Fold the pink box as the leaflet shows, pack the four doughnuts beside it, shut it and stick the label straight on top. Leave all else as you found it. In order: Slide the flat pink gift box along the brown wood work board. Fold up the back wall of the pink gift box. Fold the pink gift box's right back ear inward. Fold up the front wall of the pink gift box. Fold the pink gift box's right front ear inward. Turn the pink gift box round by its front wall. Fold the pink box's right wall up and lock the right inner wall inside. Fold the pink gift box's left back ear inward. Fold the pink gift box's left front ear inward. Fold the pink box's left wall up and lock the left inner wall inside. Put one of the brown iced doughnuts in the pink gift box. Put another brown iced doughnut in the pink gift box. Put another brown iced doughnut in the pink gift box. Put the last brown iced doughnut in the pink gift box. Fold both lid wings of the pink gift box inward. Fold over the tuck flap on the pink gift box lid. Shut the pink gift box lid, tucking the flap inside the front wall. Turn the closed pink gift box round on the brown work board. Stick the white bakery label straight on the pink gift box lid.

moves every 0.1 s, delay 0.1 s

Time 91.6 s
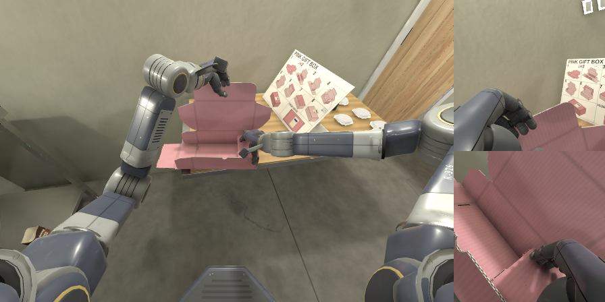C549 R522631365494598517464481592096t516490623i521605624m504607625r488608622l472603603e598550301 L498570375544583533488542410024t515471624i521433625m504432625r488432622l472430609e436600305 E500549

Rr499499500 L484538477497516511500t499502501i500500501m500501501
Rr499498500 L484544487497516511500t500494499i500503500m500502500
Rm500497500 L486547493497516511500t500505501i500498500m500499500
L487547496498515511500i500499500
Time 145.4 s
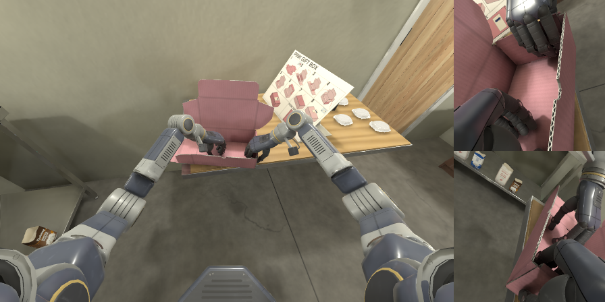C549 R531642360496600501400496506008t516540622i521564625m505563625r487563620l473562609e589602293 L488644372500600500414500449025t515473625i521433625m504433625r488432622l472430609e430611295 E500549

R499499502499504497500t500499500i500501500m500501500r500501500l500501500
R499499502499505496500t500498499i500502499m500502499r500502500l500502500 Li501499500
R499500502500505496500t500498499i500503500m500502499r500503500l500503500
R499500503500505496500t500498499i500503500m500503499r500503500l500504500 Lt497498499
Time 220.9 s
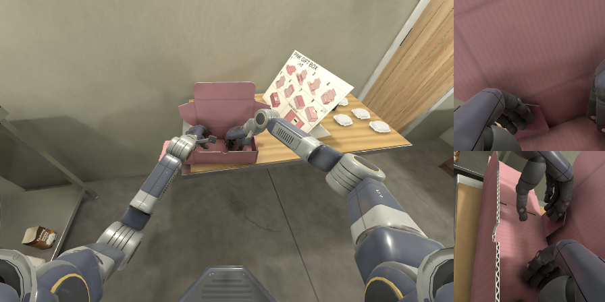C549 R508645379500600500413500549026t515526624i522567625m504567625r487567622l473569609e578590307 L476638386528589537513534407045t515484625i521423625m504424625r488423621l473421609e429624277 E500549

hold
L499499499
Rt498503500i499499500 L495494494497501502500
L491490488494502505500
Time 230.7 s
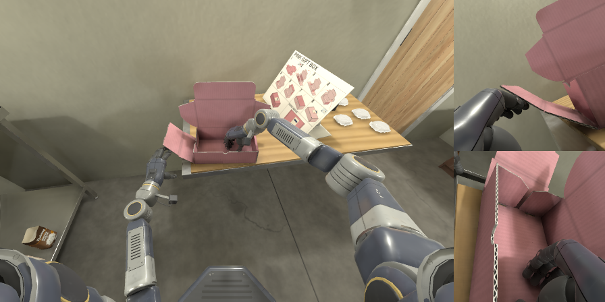C549 R508645380499600501413499549030t515526625i521572626m504569626r487567622l473569609e578590307 L444641358522563575511575434096t516512623i520395625m504393625r487393621l472396602e459633231 E500549

Ri500501500 L524480505491498492500
Rt500491501i500499500m499500500 L526482503491498491500i501496499
Rt500494501i500498500 L527483502490498490500i501494498
R503510498t500496501i500497500m500499500 L529485501490499488500i501494498
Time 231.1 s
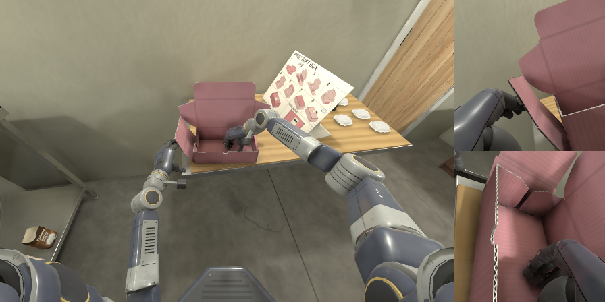C549 R508644380499600501413499549035t514521625i521572626m504570626r487567622l473569609e578590307 L455632360528569567521563426096t516512623i521397625m504393625r487393621l472396602e456634232 E500549

Rt500497500i500496499m500498499 L527489503491500488500i501495498
Rt500498500i500495499 L516495512494500493500
Rt501500500i500494499m500498499 L506499520i501499500e457501526
L503501524e457498529
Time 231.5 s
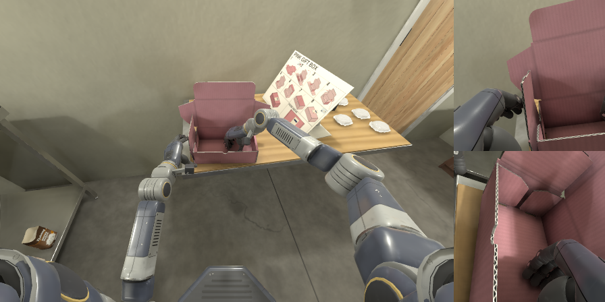C549 R508645380500600500413500549032t515521625i521569626m504568625r487567622l473569609e578590307 L464628363537572559529552419096t516512623i521393624m504393625r487393621l472396602e447635238 E500549

Rt500501500i500496499 L503500522500501501500e464495528
Rt500502500 L506497514500506504500i500501500
Rt500503500 L507496506499510507500
Rt500503500i500501500 L506497502499510509500i500501501
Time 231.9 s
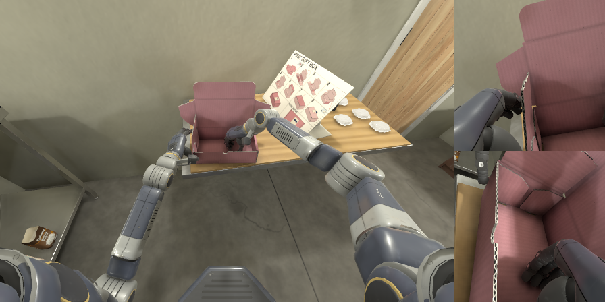C549 R508645379500600500413500549029t515523625i521565625m504567625r487567622l473569609e578590307 L466628370537573557522552418096t515513623i521393623m504393625r487393621l472396602e431633249 E500549

Rt500504500 L507499501499509509500
L508499501500508508500i502501501
Rt500505500 L509499501500508508500i503501501
Rt500506500 L509500500500508509500i504502501
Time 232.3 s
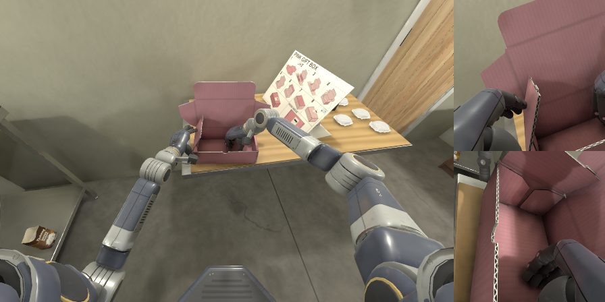C549 R509645380501600500413501549028t515523625i521566625m504567625r487567622l473569609e578589307 L468627371534578552505554416096t515513623i519393623m504393625r487393621l472396602e423630255 E500549

L509500499501508509500
Rt500507499 L510500499501508509500i504502501
Rt500507499 L509500499501508510500
Rt500507499 L508500499501508509500
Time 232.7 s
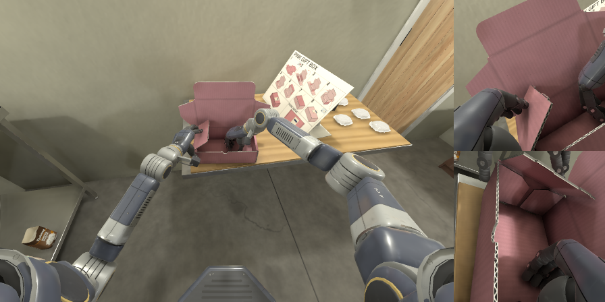C549 R509645380501600500413501549028t515524625i521566625m504567625r487567622l473569609e578589307 L471627371528582550489554417096t515513623i521394624m504393625r487393621l472396602e417627259 E500549

Rt500508499 L507500499502508508500
L506501499502508508500
Rt500508499 L505501500500506508500
Rt500508499 L505503502493503509500i501502501e489485524
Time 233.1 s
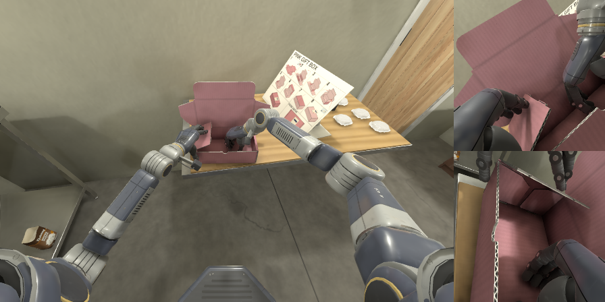C549 R509645379501600500413501549027t515525625i521566625m504567625r487567622l473569609e578589307 L473627370523584549473554420096t515513623i522394624m504393625r487393621l472396602e412623263 E500549

Rt500509499 L505506505487500510500e491479535
L503507507484499509500
L502508507483499507500i500501500
Rt499509498 L502508506484500506500i499500500
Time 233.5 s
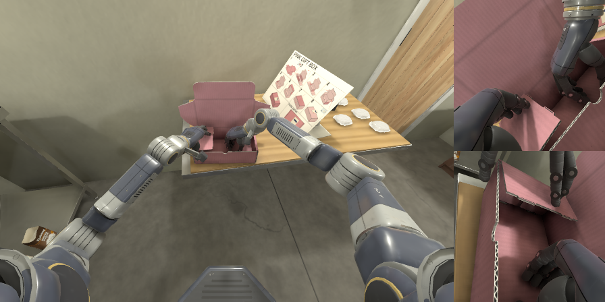C549 R509645380501600500413501549026t516525625i521566625m504567625r487567622l473569609e578589307 L474630372512594532466534412096t515512623i523395625m504393625r487393621l472396602e408615276 E500549

L501506505486500505500
Rt499510498 L501504503492500503500i498499499m500501500
hold
Rt499510498 Li499499500
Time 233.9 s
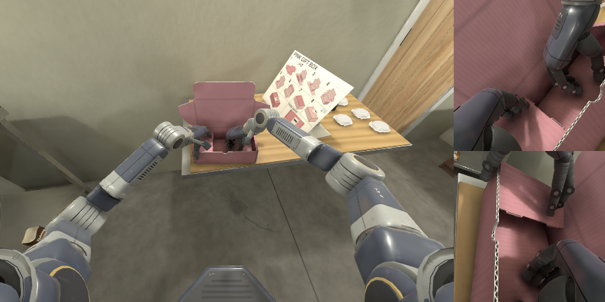C549 R509645379501600500413501549026t515526625i521566625m504567625r487567622l473569609e578589307 L475632372506598516465518408096t515513622i521396624m504393625r487393621l472396602e409608287 E500549

hold
L499501500m500502500
Rt499511498i500501501 Lt499499500
Lm500502501
Lm500502501
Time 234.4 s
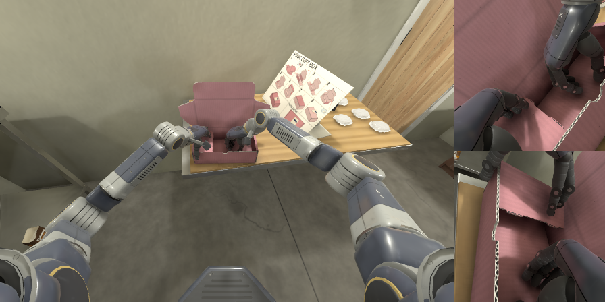C549 R509645379501600500413501549026t515526625i521566625m504567625r487567622l473569609e578589307 L475632372506598517465518408096t515512622i521394624m504393625r487393621l472396602e409608286 E500549

hold
Rt500505498 Lt500501501m500502501
Rt500503499 L500501498r500501501
Rt500500499i500505501 L499500492499502500500m500503501
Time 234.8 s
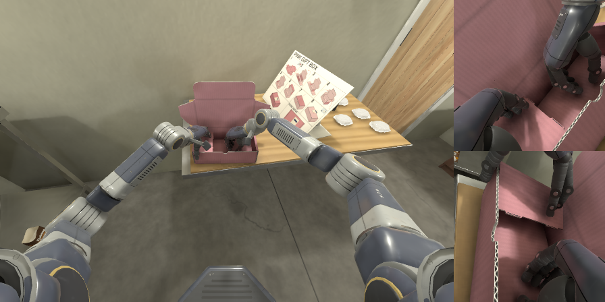C549 R508645379499600500413499549016t514534623i521564625m504567625r487567622l473569609e578590307 L475632372506598517465518408096t515512622i521394624m504393625r487393621l472396602e409608286 E500549

Rt500494502 L497499487499506500500
Rt501492502i500507502 L493498492500512500500m500503500
Rt501491502i500508502 L491497499500517500500
Rt501489502i500508502m501502501 L490498503499519500500
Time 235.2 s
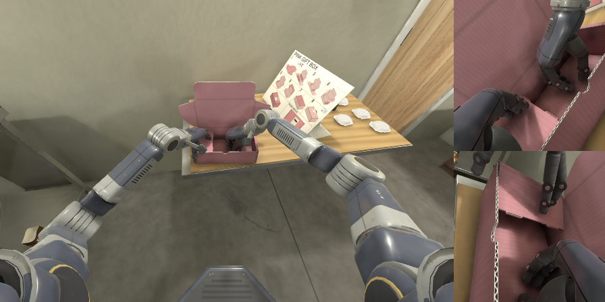C549 R508645379499600501413498549015t514535623i521563624m504566625r487567622l473569609e578590306 L474631369508598516456518412096t515513623i521394624m504394626r487393622l472396602e406608283 E500549

Rt501489502i500509502 L491499504499519500500r500500499
Rt501488502i500510502 L491500505500519500500e492487506
Rt501489502 L492500506500519500500t500497501i500502501m500504500r500502499l500502501
Rt501489502i501510502 L493500507500519500500m500504500r500502500
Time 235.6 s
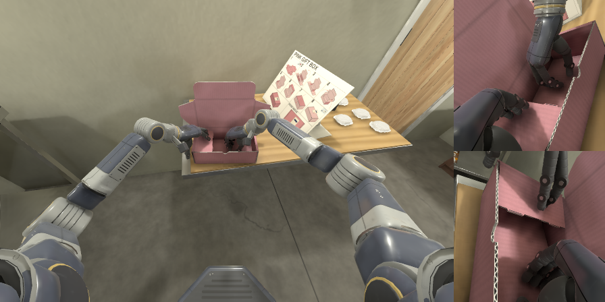C549 R508645379499600501413499549021t515530623i521565625m505567625r487567622l473569609e578590307 L470631370512598513433517428096t515513623i521394624m504395625r487394622l472396602e402603284 E500549

Rt501490502 L495500508500519500500t500495502i500505501m500505500r500504500l500503501
Rt501491502 L496500508500519500500t500492502m500501500l500502501
Rm499499500 L497500508499517501500t500483503i500506502m500502501r500505500l500503502
L499500507499514501500t501469502i500511502m500505501
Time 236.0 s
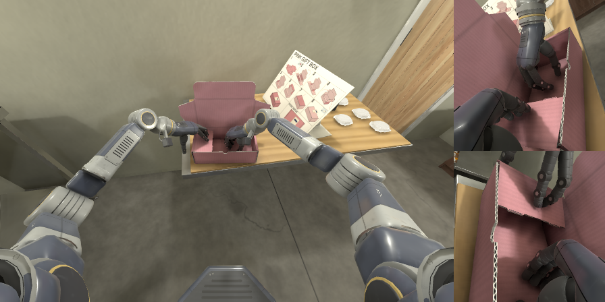C549 R508644379499600501413499549027t515526624i521568626m505568626r487567622l473569609e578590307 L467631373515598509415518450092t515507624i521402626m504398625r488398621l472399604e403599290 E500549

Ri500505501 L500501505500511502500t502456496i499520502m500511501
Rt501496501 L500502504500510502500t502461493i499521501m500511500
Ri499504500 L500502504499509503500t499521498i500498497m500505499r500509500l500504502
Rt501498501i499503500 L501502505499509503500t498532499i501493496m500500499r500507500l500505502
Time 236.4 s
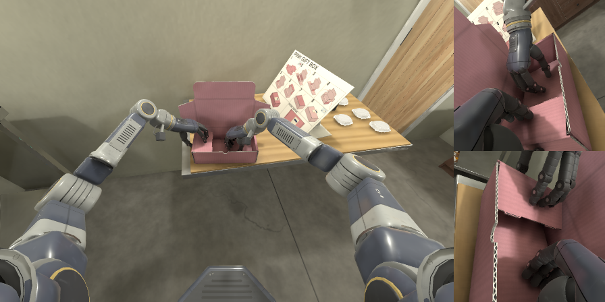C549 R508644379500600501413499549030t515523625i521570626m504567625r487567622l473569609e578590307 L466631376515599506407516466043t517470625i520415628m504408626r488401621l472401605e407595296 E500549

Rt501499501i500502500 L501503505499509503500t498538498i501487496m500495500r500501500l500501501
Rt501500501 L501502504499509502500t500515498
Rt501501500i500499500 L501503504500510503500t501500500i500499500m500499500r500499500l500501500
Ri500498500 L502504506500512504500t500494501i500503501m500502500r500502500
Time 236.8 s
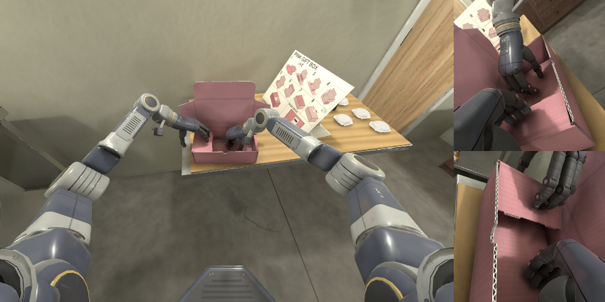C549 R508644379500600500413500549031t515523625i521571626m504567625r487567622l473569609e578589307 L466631377512599502403512479086t515505624i521404624m504405625r488405622l472404607e412590302 E500549

Rt501502500i500497500 L503504506499512504500t500493501i500506501m500505500r500505500l500502501
Rt501503500i500497500 L504504503499507505500t500492501i500507501m500502500
Rt501504499i500496499 L505505501500502505500t501483500i500511500m500504500r500506500l499502501
Rt501505499i500495499 L504506500500500505500t500492500i500506500m500501500r500504500
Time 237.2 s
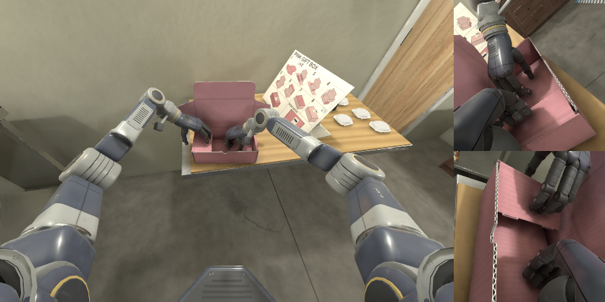C549 R508644379500600500413500549031t515523625i521571626m504567625r487567622l473569609e578589307 L467633379507600500400507494073t515497625i521410625m504408625r488409621l473409608e419585308 E500549

Rt501505499i500495499 L504506500499500506500i500505500m500503500r500506500l500506501
Rt501506499i500496499 L504506500499500506500t500498499i500506500m500506500r500508500l500508500
L504507500500500505500e504495503
Rt501507500 L503507500500500505500t500496500i500505500m500505500r500505500l500504499
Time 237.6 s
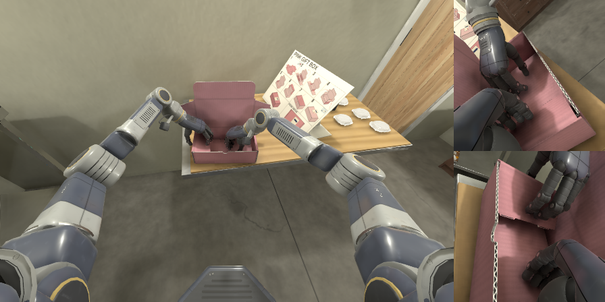C549 R508644379500600500413500549028t515524625i521567625m504567625r487567622l473569609e578590307 L469635380499600500400499495058t515488625i521417625m504412625r488417621l473416610e422584309 E500549

Rt501507500i500501501 L502506500500500505500t500495500i500505500m500504500r500505500l500504500
Rt501507499i500502501 L502507500500500505500i500505500m500504500l500504500
Rt501507499 L502507500500500506500t500496499i500505500m500504500r500504500l500504500
L502507500500500505500t500495499i500504500m500504500r500504500l500504500
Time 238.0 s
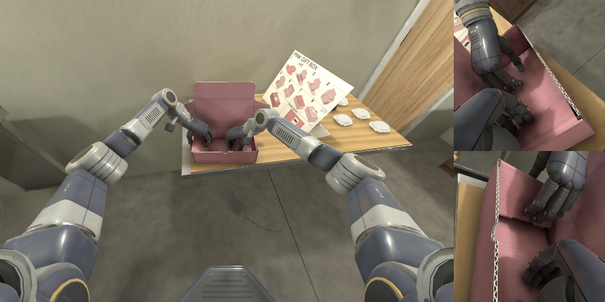C549 R509645379501600500413500549026t515525625i521566625m504567625r487567622l473569609e578590307 L470637380492600500400492495047t516483624i521423625m504418625r488423622l473422609e423583310 E500549

L502507500500500505500t500493499i500503500m500504500
Rt501508499 L501507500499500505500t500492499i500503500m500503500r500503500l500502500
Rt501508498i500502500 L500507500499500504500t500490499i500504500m500503500l500502500
L499509501t501488499i500504500m500503500r500502500l500502500
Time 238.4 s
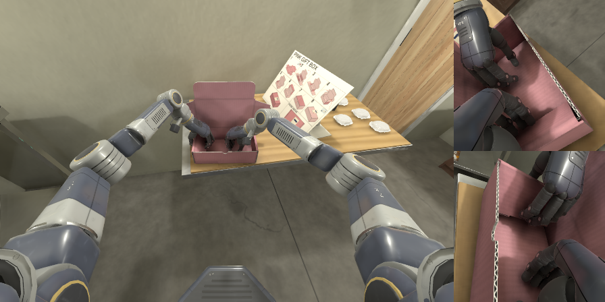C549 R509645379500600500413500549026t515525625i521566625m504567625r487567622l473569609e578590307 L470640380484599499401484495042t515482624i521427625m504422625r488428621l473425609e426582311 E500549

L498509501t501488498i500504499m500503499r500502500l500503500
Rt501509498 L498506500500500498500t501487498i500505499m500504499r500503500l500503500
L498503500500500496500t501487497i500506499m500504499r500503500l500503500
Ri500502501 L497502500501500495500t501488498i500506500m500504500
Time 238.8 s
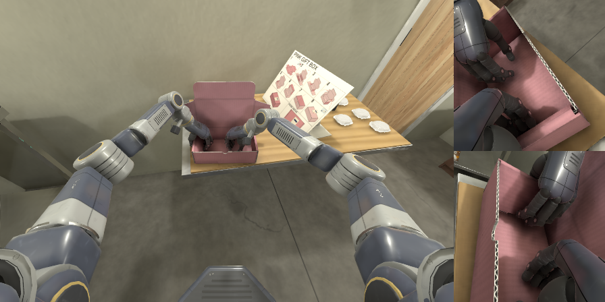C549 R509645379500600500413500549026t515526624i521566625m504567625r487567622l473569609e578590307 L468642380483598499402483495032t516476623i521431624m504426624r488430621l473429609e426583311 E500549

Ri500503501 L497501499501500494500t500487497i500507499m500503500r500502500l500502500
Rt500505500m501502500 L496500499500500494500t500487497i499508498m500503500r500502499l500502500
Rt500501500i500505501 L496500499500500494500t501486497i499511498m500504500r500503499l500503500
Rt500500501 L496500499500500495500i499512497m500504499r500504499
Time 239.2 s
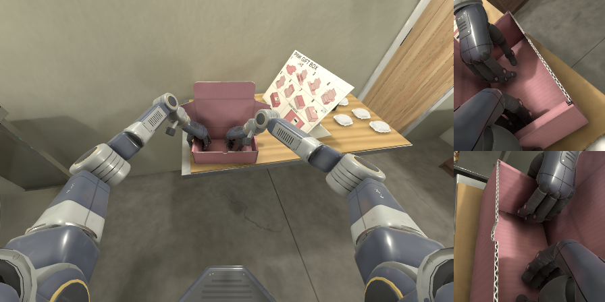C549 R508645379499600501413499549017t516533623i521564625m504565625r487567622l473569609e578590306 L467642380490600500401490495025t516471623i521432625m504430624r488431622l473431609e424585310 E500549

Rt499498501i500506502m500501501 L497499500500500495500t501485496i500514497m500505499l500502500
Rt499496502 Lt501484495i500516496m500507498l500502500
Rt499495502 L498500500500499498500t501483495l500502500
Rt499493502i501507502 Lt501482494i499517495r500504499l500502500
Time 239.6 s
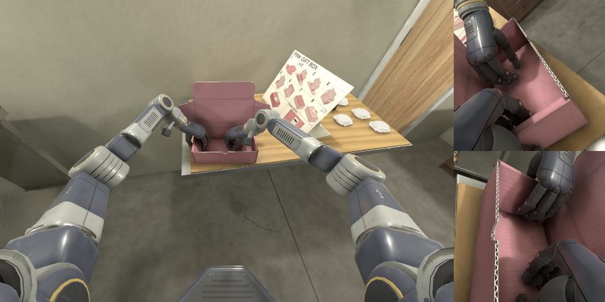C549 R508645379499600501413499549017t516534623i521565625m505567625r487567622l473569609e578590306 L467642380497600499400497495023t516470623i521433626m504431625r487432622l473434609e423586309 E500549

Rt499492501 L499500500501500499500t502481494m500506498r500504499
Rt498491501i501508501m499501500 Lt502481494i499516495m500506498r500504499l500502500
Rt498490501 Lt502481493i499516494m500506498r501504499
Rt498490501i501509501 Lt502480493i499516495m500506499l500502500
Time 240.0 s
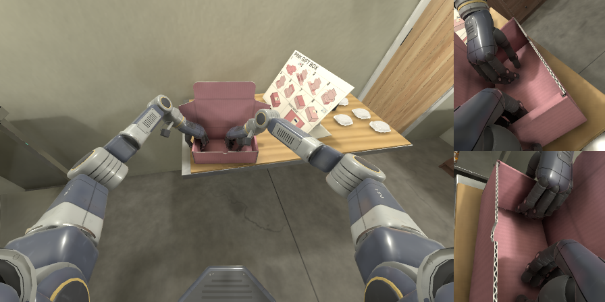C549 R508645379499600501413499549019t516532624i521564625m504567625r487567622l473569609e578590306 L466642380498600500400498495015t516466622i521437625m504435624r487435621l473436609e423586308 E500549

Rt498490501i500508501 Lt502479492i500516494m500505499r500503499
Rt498491502 Lt502478492i500516495m500505499r500501500l500502500
Rt498491502 Lt502477491i500516494m500505499r500501500l500502500
L504499499t502477490i499514494m500504499l500503500
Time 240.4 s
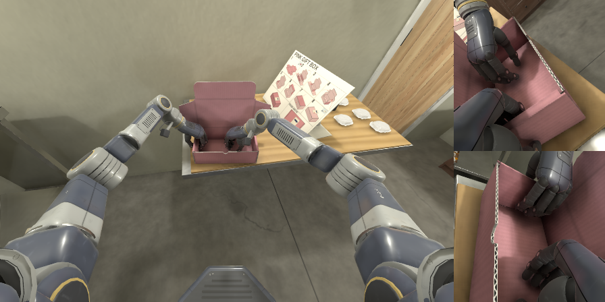C549 R508645379499600501413499549025t515527624i521568625m504567625r487567622l473569609e579590306 L466643380498600500400498494005t516462622i521443624m504440623r488438620l473438609e423586308 E500549

Ri500503501m500499500 Lt502475489i498516493m500505498r500501500l500503500
R502502499501495502500t499494501i500501501 Lt502474488i498517493r500501500l500503500
R501491499502490506500t500496501i500500501 Lt503473487i499518493m501506498r500501500
R494486495503487509500i500497500 Lt504472487i501519492r500501500
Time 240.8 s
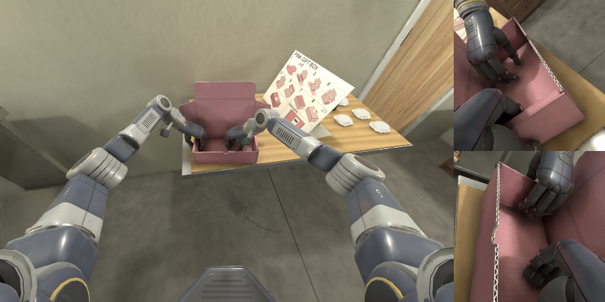C549 R508644379499600501411499546031t514523625i521572626m504567625r487567622l473569609e578590307 L466642380498600500400498494004t515462622i519443624m504442623r488439620l473441609e423586308 E500549

R486486489504486510500t501503500i500495499 Lt504471486i501521491m501507497r500502500l501503499
R480491483503486509500t501506499e496507498 Lt503470485m500507497
R479494483503486508500t501506499e494506499 Lt501469484i494521490m500507497r500502500
R484497488502490506500
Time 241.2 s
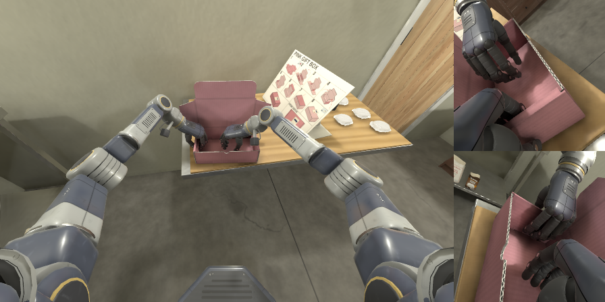C549 R502639375485599504405485528029t514523625i521568626m504567625r487567622l473569609e578593304 L466642379498600500400498495004t516461622i520443625m504442623r488441620l473442609e422586308 E500549

R494499495501496503500 Lt504468483i500523489m500508496r500503499
R500500498
Lt504466481i498524488m500509496r500503499
hold
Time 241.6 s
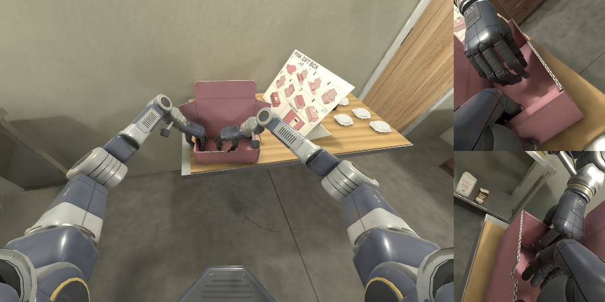C549 R498639372479598504404479518026t515526625i521567626m504567625r487567622l473569609e577595304 L467642379498600500400498495003t515461623i520443625m504442623r488441620l472442609e422586308 E500549

R500500500t508504500i500507501m500502501
Rt533518495i502529499m500512503r500508501l499502500
Rt548537481i503552490m500544502r498527502l496512499
Rt541552465i505560476m501572485r496554493l491531493
